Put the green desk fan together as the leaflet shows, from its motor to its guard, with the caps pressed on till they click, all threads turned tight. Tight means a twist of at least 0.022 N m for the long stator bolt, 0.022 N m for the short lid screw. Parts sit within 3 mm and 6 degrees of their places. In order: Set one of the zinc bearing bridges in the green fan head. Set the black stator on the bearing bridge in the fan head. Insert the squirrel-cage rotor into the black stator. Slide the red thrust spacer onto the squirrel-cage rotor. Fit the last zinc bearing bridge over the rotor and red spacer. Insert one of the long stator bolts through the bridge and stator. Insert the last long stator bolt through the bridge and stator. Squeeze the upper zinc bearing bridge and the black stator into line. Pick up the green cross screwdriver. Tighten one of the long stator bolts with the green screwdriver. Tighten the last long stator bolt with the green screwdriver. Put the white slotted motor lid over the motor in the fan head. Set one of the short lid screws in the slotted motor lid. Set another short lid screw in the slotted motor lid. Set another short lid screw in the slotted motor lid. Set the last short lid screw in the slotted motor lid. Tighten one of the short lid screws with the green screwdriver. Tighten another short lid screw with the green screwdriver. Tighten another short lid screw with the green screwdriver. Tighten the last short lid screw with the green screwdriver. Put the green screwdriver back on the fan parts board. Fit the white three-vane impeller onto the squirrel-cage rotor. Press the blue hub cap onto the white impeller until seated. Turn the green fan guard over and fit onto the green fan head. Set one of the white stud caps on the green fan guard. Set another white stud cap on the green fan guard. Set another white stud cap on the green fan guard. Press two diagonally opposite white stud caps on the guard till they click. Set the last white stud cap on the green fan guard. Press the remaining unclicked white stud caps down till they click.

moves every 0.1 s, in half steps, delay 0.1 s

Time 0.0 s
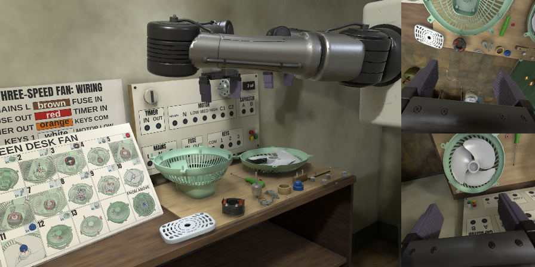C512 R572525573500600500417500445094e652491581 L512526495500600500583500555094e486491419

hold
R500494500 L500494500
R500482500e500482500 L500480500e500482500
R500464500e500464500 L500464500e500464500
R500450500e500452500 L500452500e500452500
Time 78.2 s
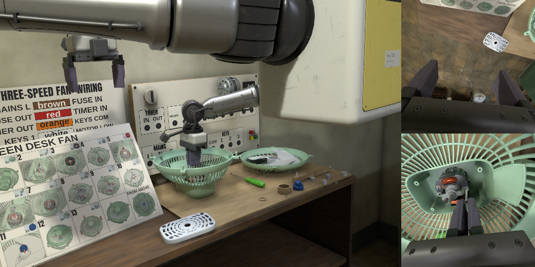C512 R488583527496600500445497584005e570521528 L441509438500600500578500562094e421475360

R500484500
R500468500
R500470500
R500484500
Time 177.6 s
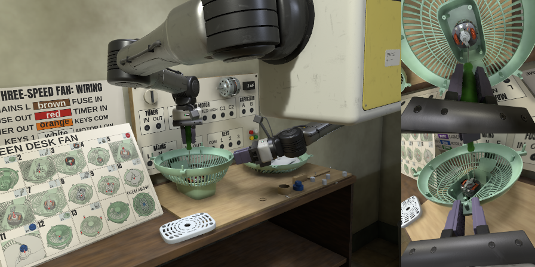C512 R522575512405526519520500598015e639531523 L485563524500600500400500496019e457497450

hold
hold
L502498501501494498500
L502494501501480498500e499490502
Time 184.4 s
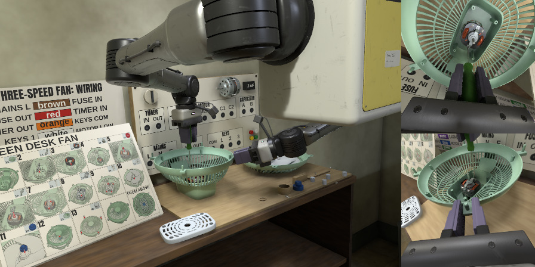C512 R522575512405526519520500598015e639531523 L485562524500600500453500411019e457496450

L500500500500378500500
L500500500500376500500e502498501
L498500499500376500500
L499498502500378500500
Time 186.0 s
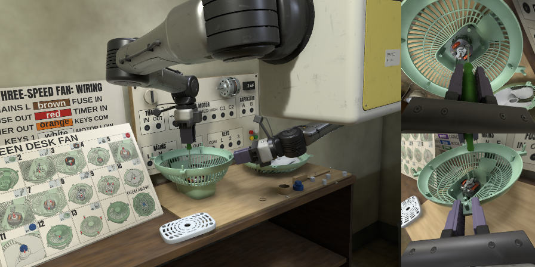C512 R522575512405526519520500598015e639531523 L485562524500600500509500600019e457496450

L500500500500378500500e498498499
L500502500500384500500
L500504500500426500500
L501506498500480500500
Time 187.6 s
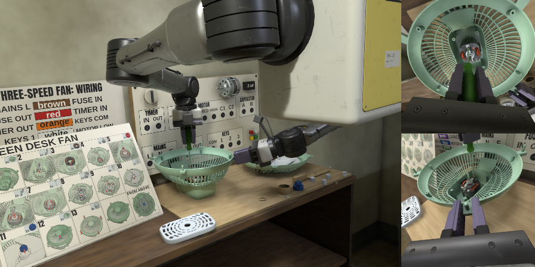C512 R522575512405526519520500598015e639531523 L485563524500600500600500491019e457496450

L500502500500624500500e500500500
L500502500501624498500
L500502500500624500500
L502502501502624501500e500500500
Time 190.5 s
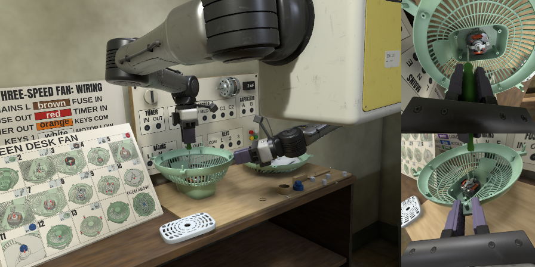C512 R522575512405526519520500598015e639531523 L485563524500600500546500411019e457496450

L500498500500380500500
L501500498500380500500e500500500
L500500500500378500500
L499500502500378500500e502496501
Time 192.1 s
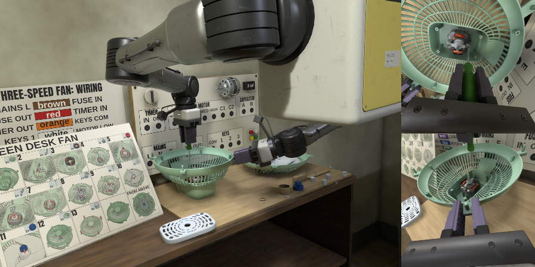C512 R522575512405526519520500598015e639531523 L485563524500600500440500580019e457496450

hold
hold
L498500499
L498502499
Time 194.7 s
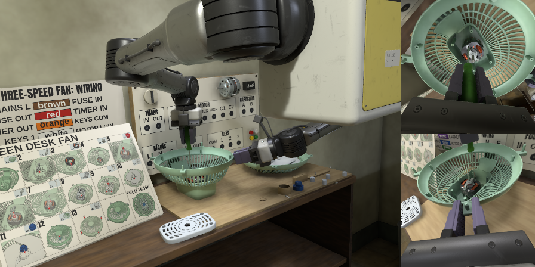C512 R522575512405526519520500598015e639531523 L485563524501600501591500459019e457497450

L498502499499624502500
L498502499499616502500
L498502499500574503500
L498502499500530503500
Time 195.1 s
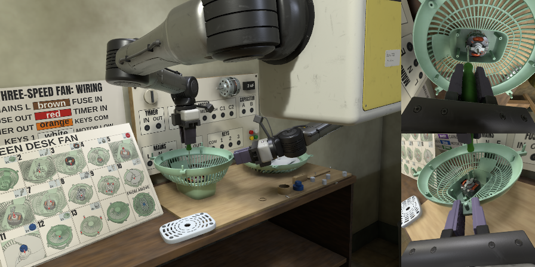C512 R522575512405526519520500598015e639531523 L485563524501600500530500405019e457497450

hold
hold
L498502499499548502500e502494501
L498502499499598502500
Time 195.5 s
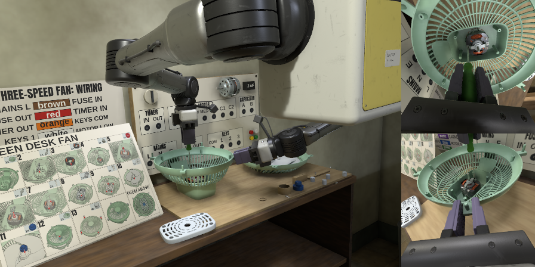C512 R522575512405526519520500598015e639531523 L485563524500600500521500402019e457496450

L498502499500620500500
L500500500502622501500e498498499
L500500500502624501500
L500500500500624503500
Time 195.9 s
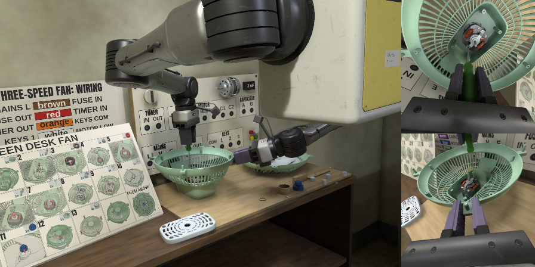C512 R522575512405526519520500598015e639531523 L485563524501600500440501420019e457497450

L500500500500624500500e502496501
L499500502500616500500
L500500500500576500500
L500500500502532501500
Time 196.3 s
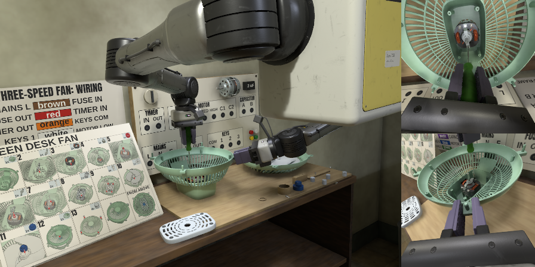C512 R522575512405526519520500598015e639531523 L485563524500600500401500490019e457496450

hold
hold
L500500500500492500500
L500498500500484500500
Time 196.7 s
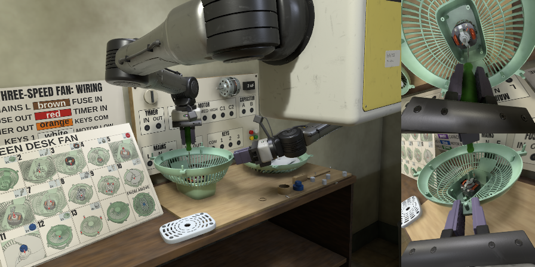C512 R522575512405526519520500598015e639531523 L485563524500600500400500496019e457497450

L500494500500486500500
L500490500500488500500
L500488503500456500500
L500486503500416500500e502488504
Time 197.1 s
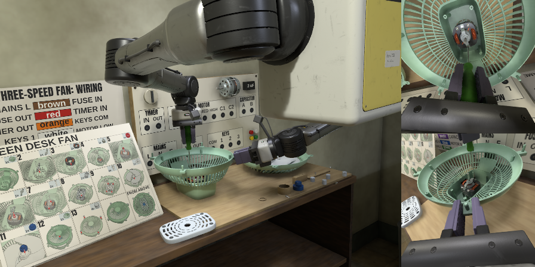C512 R522575512405526519520500598015e639531523 L485562524500600500401500483019e456496450

L500486500500394500500e499486502
L501486498500390500500e497488500
L500490497500388500500e497494500
L501488496500388500500e497492500
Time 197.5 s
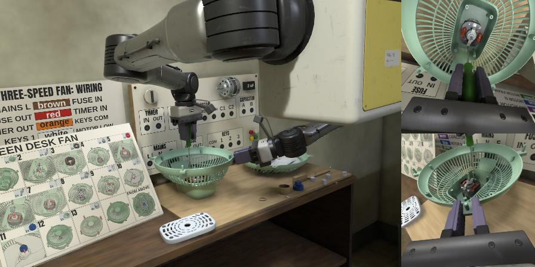C512 R522575512405526519520500598015e639531523 L485559524500600500439500421019e456494450

L500490490500390500500e492492497
L500494484500390500500e486492489
L498496480500390500500e483496486
L499496479498390499500e484492488
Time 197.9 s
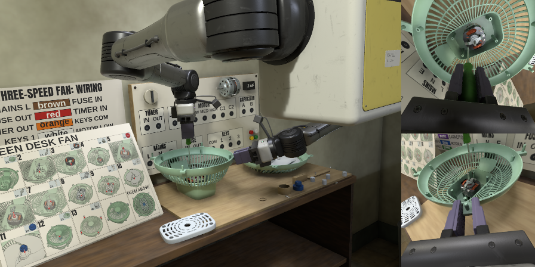C512 R522575512405526519520500598015e639531523 L485558522500600501515501401019e453492448

L502498478498390499500
L503498480500388500500
L509500482500388500500
L512500484500390500500e494496495
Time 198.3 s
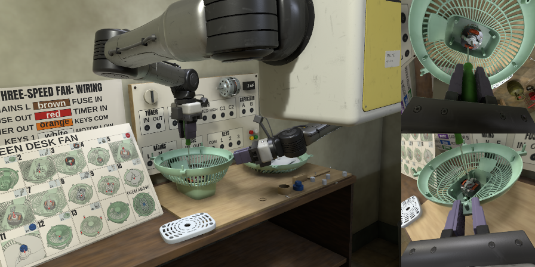C512 R522575512405526519520500598015e639531523 L485557517500600500581500442019e451492445

L516502487500390500500e497494498
L517500488500388500500e498496499
L521502489500388500500e502500501
L520502491500390500500e503500502
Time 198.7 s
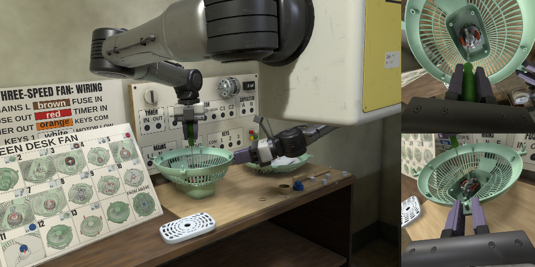C512 R522575512405526519520500598015e639531523 L489557514500600500598500518019e450491445

L518506494501390498500e502502501
L511506496501390498500e500504500
L505510497500388500500e502506501
L503508500500388500500e503506502
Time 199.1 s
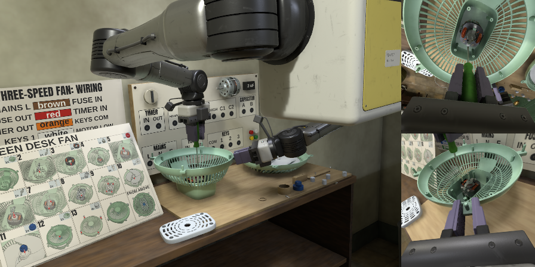C512 R522575512405526519520500598015e639531523 L492558513500600500556500583019e451491446

L503512500500390500500e503508502
L500512500500392500500e502506501
L498510499500406500500
L500506500500424500500
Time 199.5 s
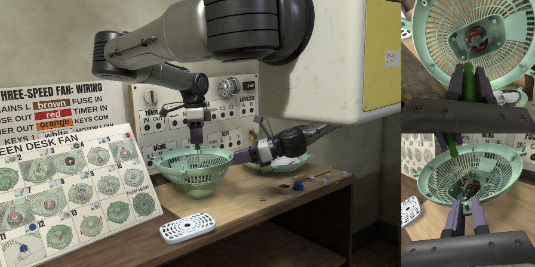C512 R522575512405526519520500598015e639532523 L492561513500600500481500598019e451493446

L500506500500450500500
L500504500500474500500
hold
hold
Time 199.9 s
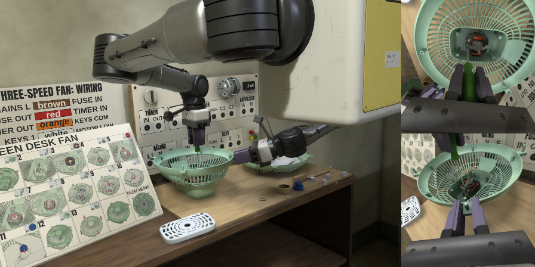C512 R522575512405526519520500598015e639532523 L492562513500600500452500588019e451494446

L500500500500500500500
hold
L500502500
L500504500500508500500
L500504500500550500500
L500502500500594500500e500494500
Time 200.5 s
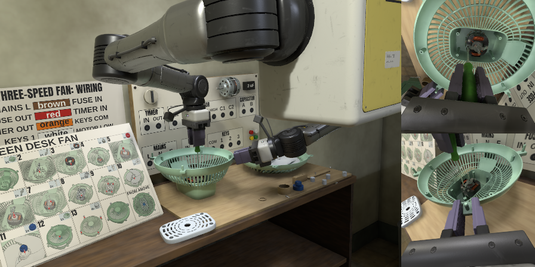C512 R522575512405526519520500598015e639531523 L492562513500600500457500590019e451494446

L500502500500618500500
L500502500500624500500
L500502500500624500500e502496501
L500502500500624500500
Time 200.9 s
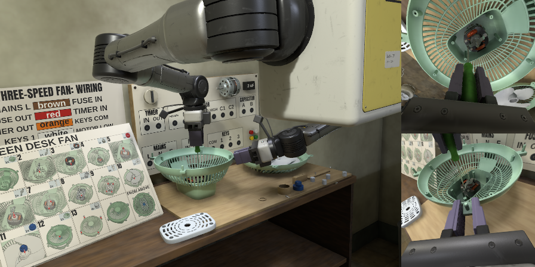C512 R522575512405526519520500598015e639531523 L492562513500600500538500592019e451494446

L500502500500624500500
L502502501500624500500e502500501
L502502501500624500500
L502500501500624500500
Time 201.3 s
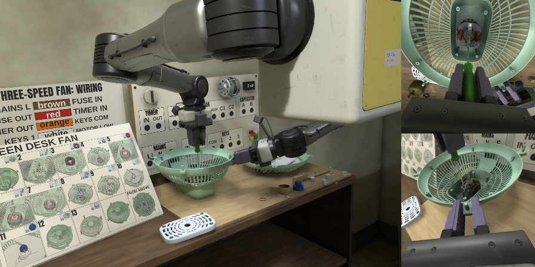C512 R522575512405526519520500598015e639531523 L492562513500600500596500528019e452493446

L500500500502624501500e498496499
L500500500500624500500
L500500500500624500500e500496500
L500500500500622500500
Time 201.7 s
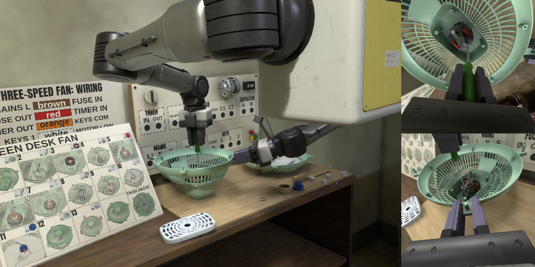C512 R522575512405526519520500598015e639531523 L492562513500600500582500442019e452493446

L500500500502622501500e500496500
L500500500500624500500
L500500500500624500500e500496500
L500500500500624500500
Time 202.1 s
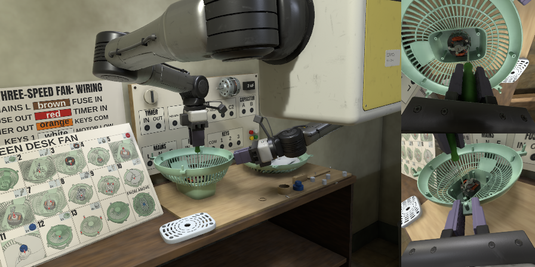C512 R522575512405526519520500598015e639531523 L492562513500600500507500400019e452493446

L500500500500624500500e500496500
L501502498500624500500
L500500500500624500500
L500500500500624500500e500498500
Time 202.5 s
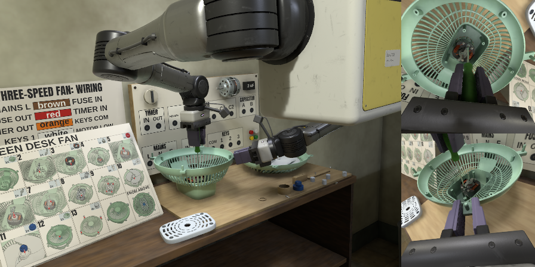C512 R522575512405526519520500598015e639531523 L492562513500600500426500432019e452493446

L498500499500624500500
L500500500500616500500
L500502500500574500500e500498500
L500500500500528500500
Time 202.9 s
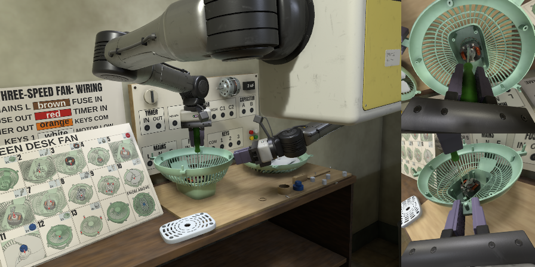C512 R522575512405526519520500598015e639531523 L492562513500600500400500509019e452492446

hold
hold
L500498500500494500500
L500496500500482500500
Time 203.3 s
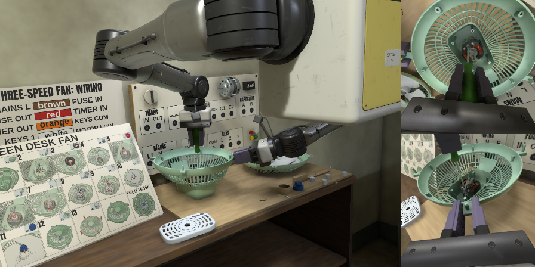C512 R522575512405526519520500598015e639531523 L492562513500600500401500514019e452492446

L500496500500442500500
L500498500500402500500e500498500
L500500500500382500500
L502498501500380500500
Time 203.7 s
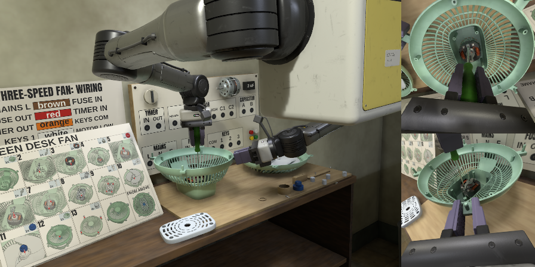C512 R522575512405526519520500598015e639531523 L492562513500600500406500465019e451492446

L500500500500378500500e500498500
L500500500500378500500
L500498500500378500500
L500500500500376500500e500502500
